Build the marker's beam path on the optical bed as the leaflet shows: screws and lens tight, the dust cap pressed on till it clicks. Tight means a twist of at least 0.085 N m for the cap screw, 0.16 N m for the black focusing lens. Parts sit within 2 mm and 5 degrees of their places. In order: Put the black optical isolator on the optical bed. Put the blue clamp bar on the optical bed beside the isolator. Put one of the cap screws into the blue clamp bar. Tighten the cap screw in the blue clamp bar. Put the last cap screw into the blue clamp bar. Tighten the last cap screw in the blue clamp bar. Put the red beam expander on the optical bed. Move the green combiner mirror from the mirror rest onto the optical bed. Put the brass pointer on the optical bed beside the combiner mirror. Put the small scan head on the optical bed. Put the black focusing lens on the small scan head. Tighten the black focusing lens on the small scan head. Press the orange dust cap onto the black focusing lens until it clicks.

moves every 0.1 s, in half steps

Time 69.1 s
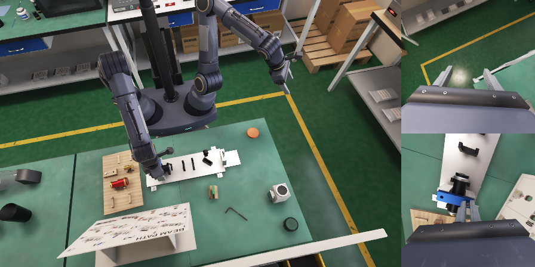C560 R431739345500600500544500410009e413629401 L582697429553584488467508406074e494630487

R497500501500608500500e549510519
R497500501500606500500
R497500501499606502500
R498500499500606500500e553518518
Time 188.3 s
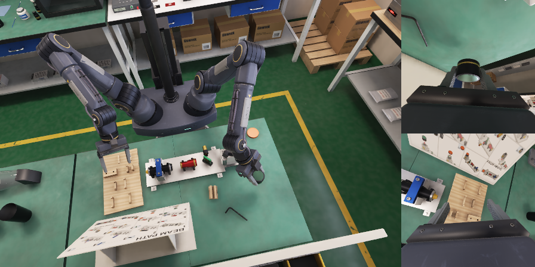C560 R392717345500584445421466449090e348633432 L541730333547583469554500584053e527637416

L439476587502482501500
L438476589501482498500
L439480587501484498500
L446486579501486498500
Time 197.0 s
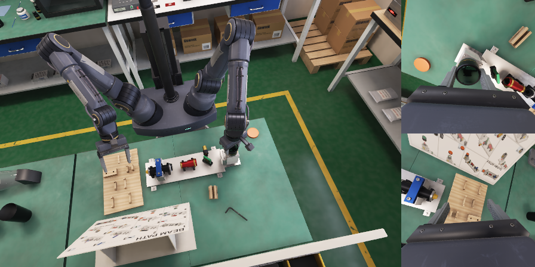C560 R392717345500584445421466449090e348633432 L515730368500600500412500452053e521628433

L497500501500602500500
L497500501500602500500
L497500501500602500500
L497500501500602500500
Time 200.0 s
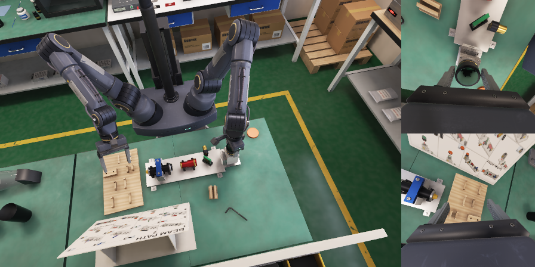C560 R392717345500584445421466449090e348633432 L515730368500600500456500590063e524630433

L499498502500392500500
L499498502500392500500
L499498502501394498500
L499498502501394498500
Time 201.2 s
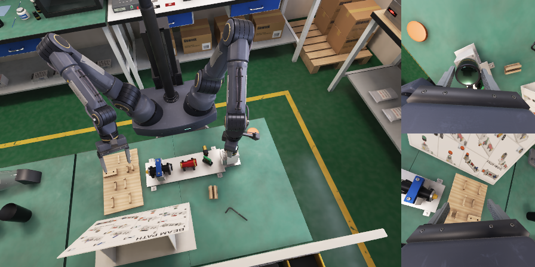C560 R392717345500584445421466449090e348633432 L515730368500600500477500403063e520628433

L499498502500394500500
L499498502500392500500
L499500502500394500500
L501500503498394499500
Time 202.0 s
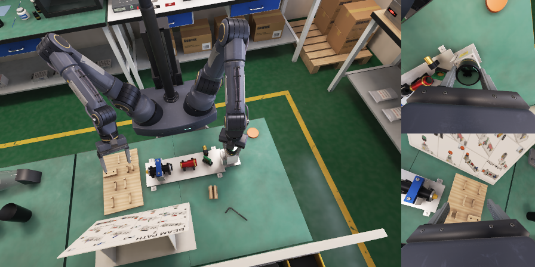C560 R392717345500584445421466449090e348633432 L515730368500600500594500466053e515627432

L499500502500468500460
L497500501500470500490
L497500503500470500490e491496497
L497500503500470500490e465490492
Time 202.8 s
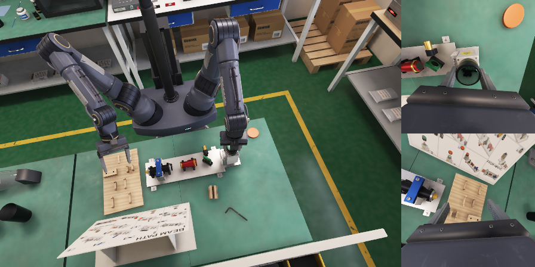C560 R392717345500584445421466449090e348633432 L515730368500600500600500495053e507625430

L497500503500584500500
L499500504500604500500
L499500504500610500500
L499500504500610500500
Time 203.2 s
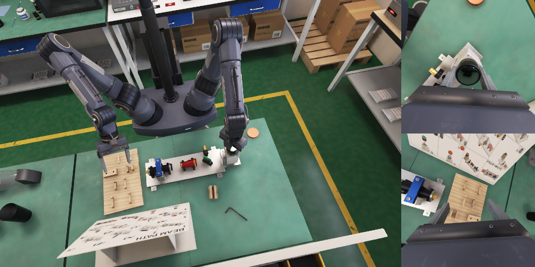C560 R392717345500584445421466449090e348633432 L515730368500600500568500427053e510625431

L499500504500610500500
L499500502500606500500
L499500502500606500500
L499500502499608502500
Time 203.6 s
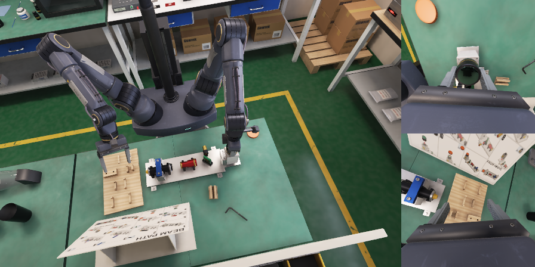C560 R392717345500584445421466449090e348633432 L515730368500600500494500400053e513626432

L499500502499608502500
L499500502500608500500
L499500502499606502500
L500500500499606502500
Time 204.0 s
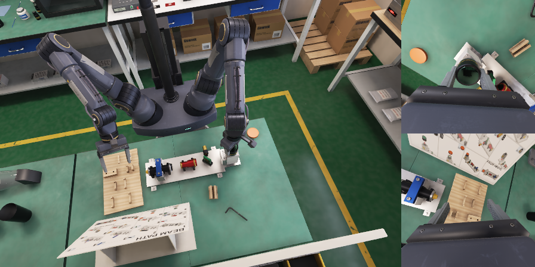C560 R392717345500584445421466449090e348633432 L515730368500600500423500436053e516627432

L498500499500608500500
L498500499499606502500
L497500501499606502500
L497500501500608500500
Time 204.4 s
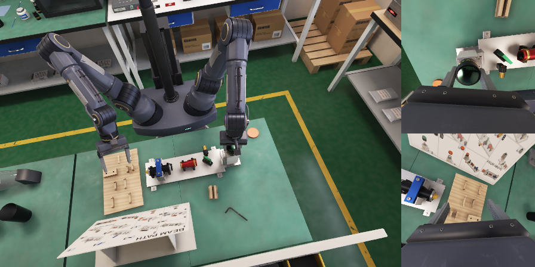C560 R392717345500584445421466449090e348633432 L515730368500600500401500512053e518627433

L497500501500606500500
L497500501502608501500
L496500501502606501500
L496500501500608500500
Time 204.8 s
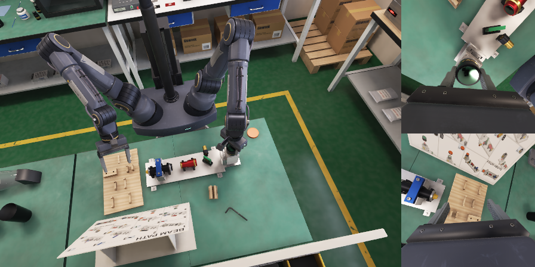C560 R392717345500584445421466449090e348633432 L515730368500600500441500580053e520628433

L496500501500608500500
L496500501500606500500
L495500502500606500500
L495500502500608500500
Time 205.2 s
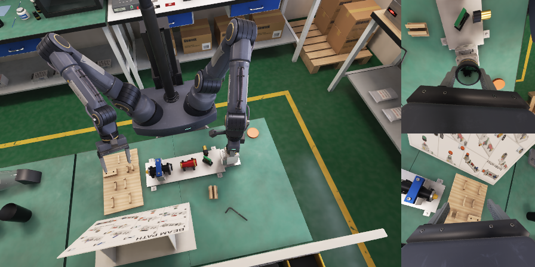C560 R392717345500584445421466449090e348633432 L515730368500600500517500598053e522629433

L495500502500610500510
L495500502500608500500
L497500503500602500500
L497500503500568500500
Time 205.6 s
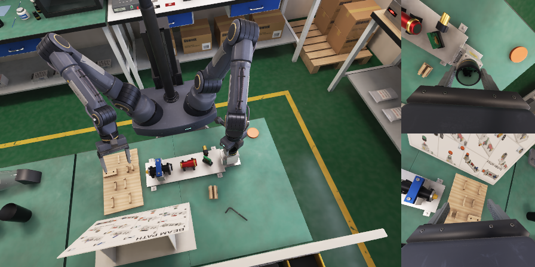C560 R392717345500584445421466449090e348633432 L515730368500600500581500559063e524630433

L497500503500524500500
L499500502
hold
hold
hold
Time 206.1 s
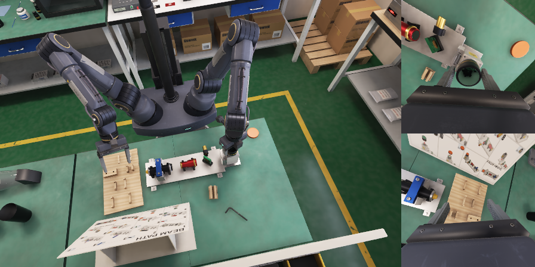C560 R392717345500584445421466449090e348633432 L515730368500600500584500555063e524630433

L499498502500454500500
L499498502500410500500
L499498502500394500500
L501498503500394500500
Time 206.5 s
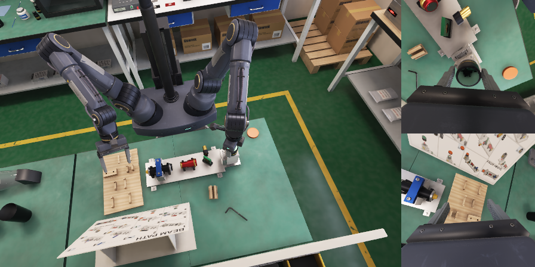C560 R392717345500584445421466449090e348633432 L515730368500600500535500594063e523629433

L501498503500390500500
L499500502500392500500
L499500502500394500500
L499500502500394500500
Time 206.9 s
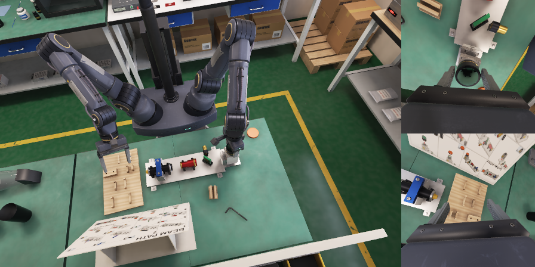C560 R392717345500584445421466449090e348633432 L515730368500600500455500589063e521629433

L499498502500394500500
L499498502500392500500
L499498502500392500500
L499500502500394500500
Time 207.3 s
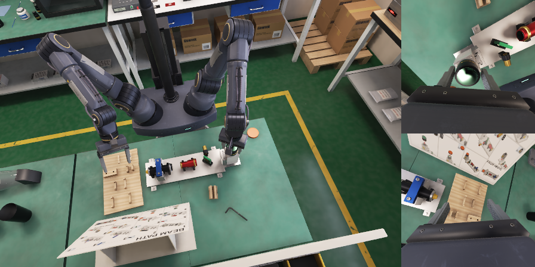C560 R392717345500584445421466449090e348633432 L515730368500600500404500529063e519628433

L501500503500392500500
L501498503500390500500
L499498502500394500500
L499498502500392500500
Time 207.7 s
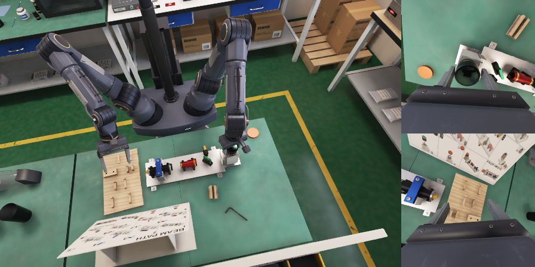C560 R392717345500584445421466449090e348633432 L515730368500600500413500450063e517627432

L499500502500392500500
L499500502500394500500
L499498502500394500500
L501498503500392500500
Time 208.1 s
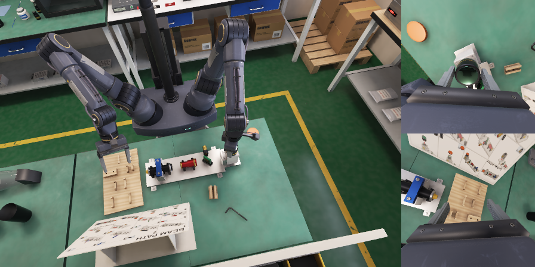C560 R392717345500584445421466449090e348633432 L515730368500600500476500403063e515627432

L501500503500392500500
L499500502500390500500e480496497
L499498502498392499500
L499498502498396499500
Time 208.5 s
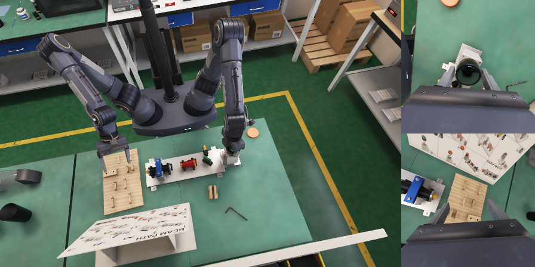C560 R392717345500584445421466449090e348634432 L515730368500600500555500416063e511626431

L501498503500394500500
L499498502500392500460
L499500502500392500460
L499500504500400500460
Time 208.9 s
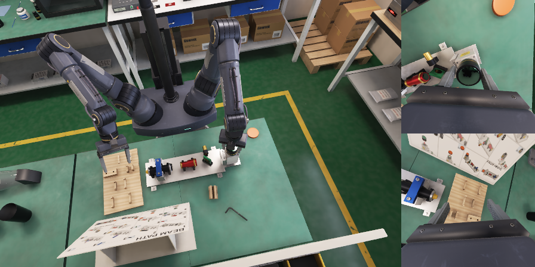C560 R392717345500584445421466449090e348634432 L515730368500600500598500482054e508625430

L501498503500438500460e480496495
L497498503500486500490
L497498503500544500490
L497498503500586500490
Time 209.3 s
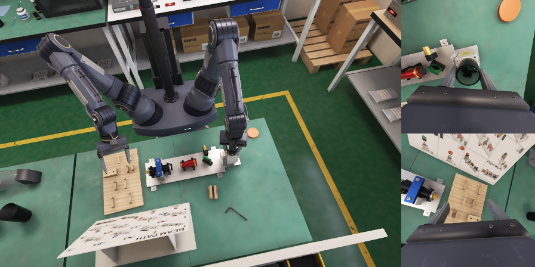C560 R392717345500584445421466449090e348633432 L515730368500600500597500478053e506625430

L499498504500606500500
L499498504500610500500
L499498504500610500500
L499498502500610500500
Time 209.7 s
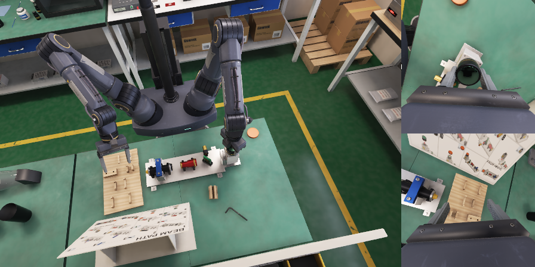C560 R392717345500584445421466449090e348633432 L515730368500600500550500414053e510626431

L499498502500606500500
L499498502499608502500
L499498502499608502500
L500498500500608500500
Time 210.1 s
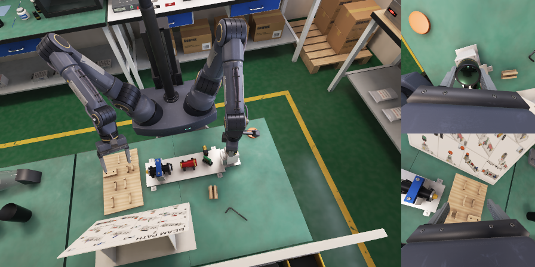C560 R392717345500584445421466449090e348633432 L515730368500600500471500404053e513626432

L500498500500608500500
L499498502499604502500
L499498502499606502500
L499498502500608500500
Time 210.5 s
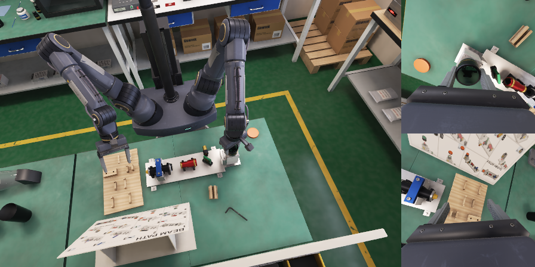C560 R392717345500584445421466449090e348633432 L515730368500600500411500455053e516627432

L497498501500610500500
L497500501500606500500
L497500501500608500500
L496500501500608500500
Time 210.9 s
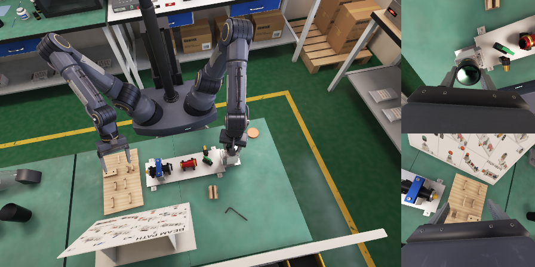C560 R392717345500584445421466449090e348633432 L515730368500600500403500524053e518628433

L496500501502608501500
L496500501502606501500
L496500501500606500500
L495500502500608500500
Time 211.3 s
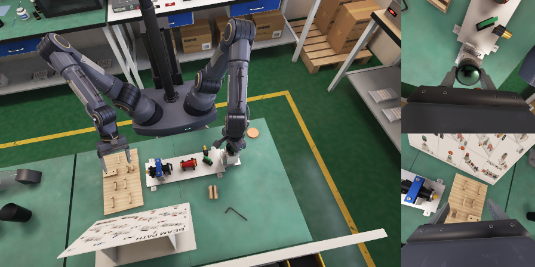C560 R392717345500584445421466449090e348633432 L516730368500600500459500591053e520628433

L495500502500608500500
L496500501500610500500
L495500502502606501500
L495500502500608500510
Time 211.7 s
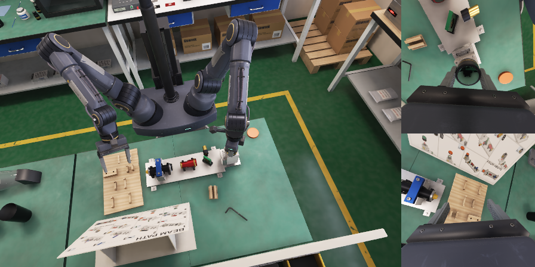C560 R392717345500584445421466449090e348633432 L515730368500600500540500592053e522629433

L495500502500608500500
L495500502500598500500
L495500502502560501500
L497500503500522500500
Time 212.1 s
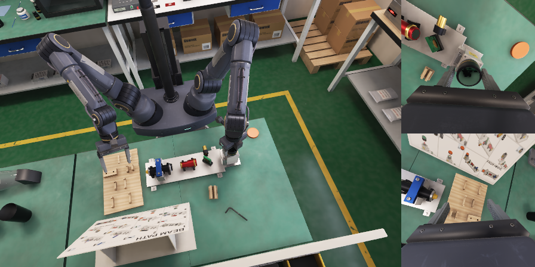C560 R392717345500584445421466449090e348633432 L515731368500600500583500556063e524630433

hold
hold
hold
hold
L501498503500454500500
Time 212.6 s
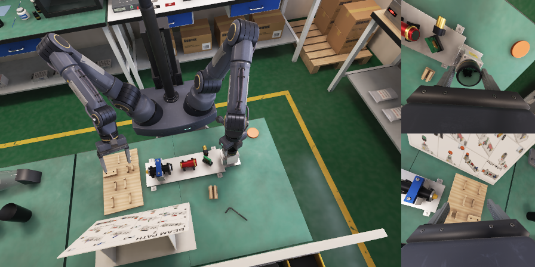C560 R392717345500584445421466449090e348633432 L515731368500600500581500559063e524630433

L501498503500410500500
L499498502500396500500
L499498502500396500500
L499500502500394500500
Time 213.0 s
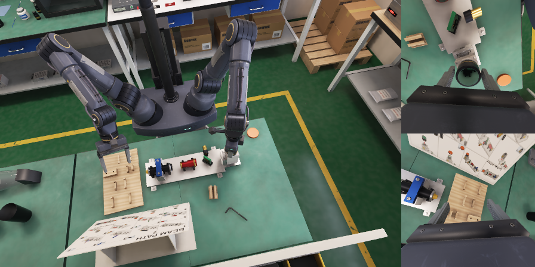C560 R392717345500584445421466449090e348633432 L515730368500600500516500599063e522629433

L499500502500394500500
L499498502500392500500
L499498502500392500500
L501498503500394500500e484494497
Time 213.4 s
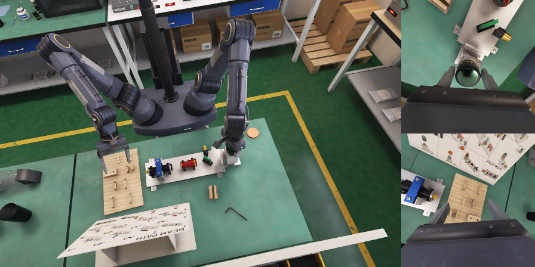C560 R392717345500584445421466449090e348633432 L515731368500600500439500579063e521628433

L501500503500392500500
L499500502500394500500
L499500502500394500500
L499498502500394500500
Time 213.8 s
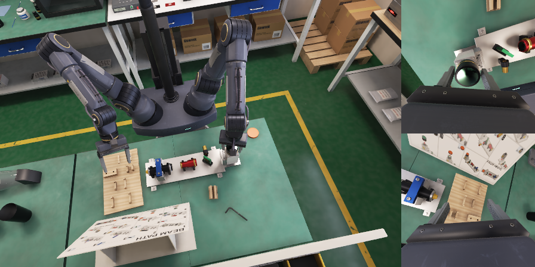C560 R392717345500584445421466449090e348633432 L515731368500600500401500510063e518627432

L499498502500394500500
L499498502500394500500
L499500502500392500500
L501500503500394500500
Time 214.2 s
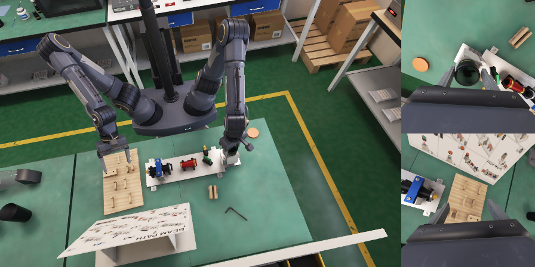C560 R392717345500584445421466449090e348633432 L515731368500600500424500435063e515627432

L501498503500396500500
L499498502500396500500
L499498502500394500500
L499498502500394500500
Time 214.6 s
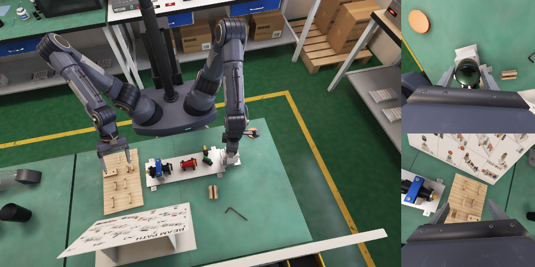C560 R392717345500584445421466449090e348633432 L515730368500600500494500400063e513626431

L499498502500392500500
L501500503500394500500
L501500503500396500500
L499500502501392498500
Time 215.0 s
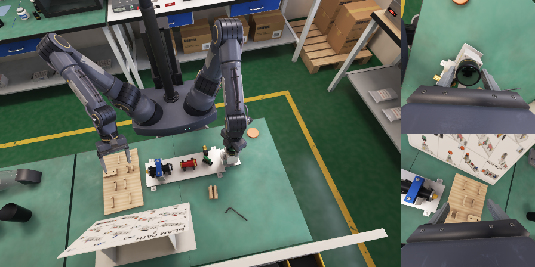C560 R392717345500584445421466449090e348633432 L515731368499600500559501420063e510625430

L499498502501400498500
L499498502498440499500
L501498503498478499500
L501498504500496500500
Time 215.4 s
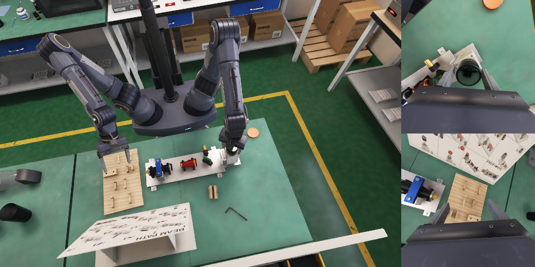C560 R392717345500584445421466449090e348633432 L515731368500600500590500457063e507625430

L499498502500500500460
L499500502500502500460
L499500502500502500460
L501500503500500500460
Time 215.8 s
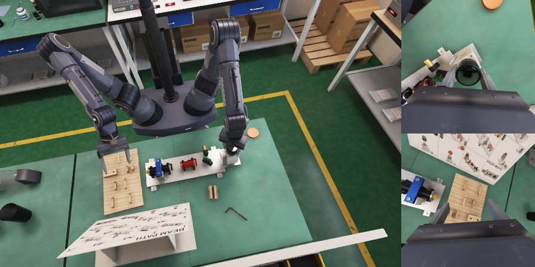C560 R392717345500584445421466449090e348633432 L515731368500600500590500456053e507625430

L499500504500500500490
L499500504500500500490
L499500504500500500490
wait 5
L499500504500542500500
L499500504500584500500
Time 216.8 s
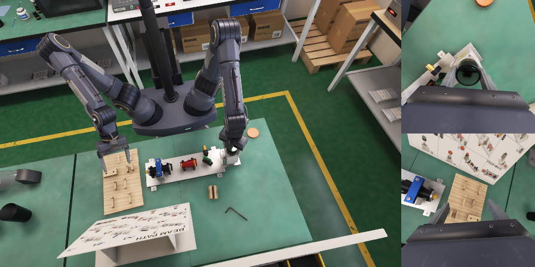C560 R392717345500584445421466449090e348633432 L515731368500600500584500446053e508625430

L499500504500600500500
L499500504500602500500
L499498502500602500500
L499498502500602500500
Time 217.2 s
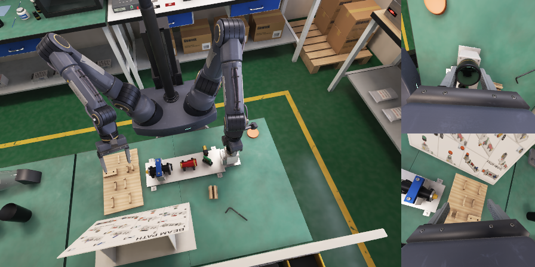C560 R392717345500584445421466449090e348633432 L515731368500600500524500403053e512626431

L499498502500602500500
L499498502500600500500
L499498502500602500500
L499498502500600500500
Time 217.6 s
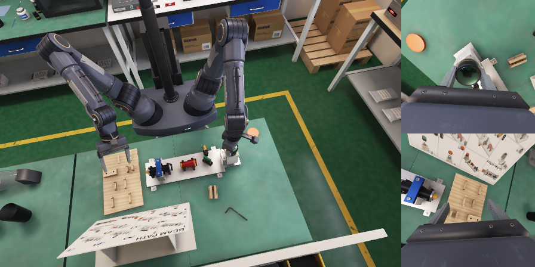C560 R392717345500584445421466449090e348633432 L515731368500600500442500419053e514626432

L500498500500600500500
L500498500500600500500
L498498499500598500500
L497498501500600500500
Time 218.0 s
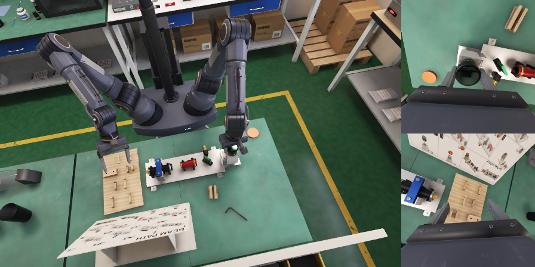C560 R392717345500584445421466449090e348633432 L515731368500600500404500472053e517627432

L497498501500600500500
L497498501500598500500
L497498501500580500500
L496498501500560500500
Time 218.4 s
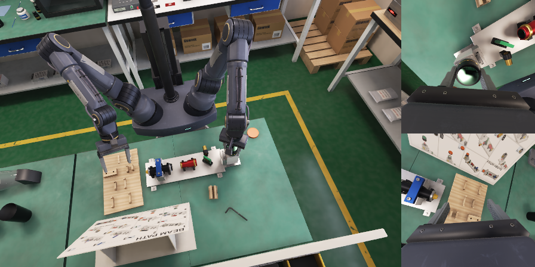C560 R392717345500584445421466449090e348633432 L515731368500600500411500545053e519628433

L496498501500552500500
L496498501500546500500
L496498501500534500500
L496498501500524500500
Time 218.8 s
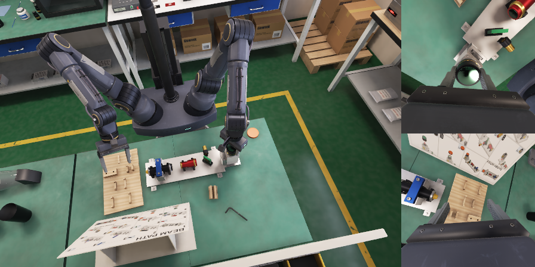C560 R392717345500584445421466449090e348633432 L515731368500600500429500570053e520628433

L496498501500518500500
L496498501500516500500
L496498501500516500500
L496498501500516500500
